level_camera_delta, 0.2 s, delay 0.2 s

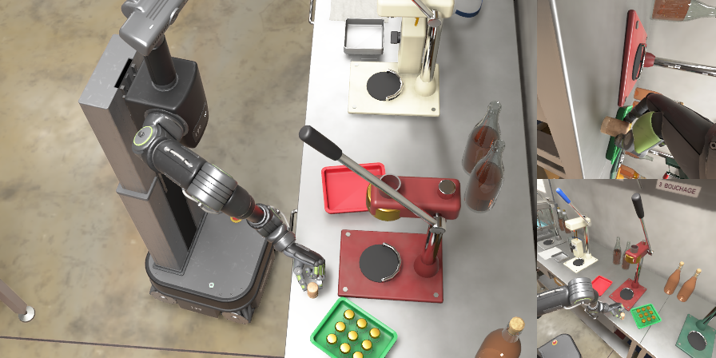R -29 1872 744, 4 58 -82, 100 -5 1, 14, tips 15 29 113, 18 69 113, 6 49 68, -12 46 62, -25 44 56. Camera 1916, -7 86 50, 100 8 0

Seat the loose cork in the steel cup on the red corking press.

R500499500500500500486t503520494i502483497m500500497r500500497l500500497
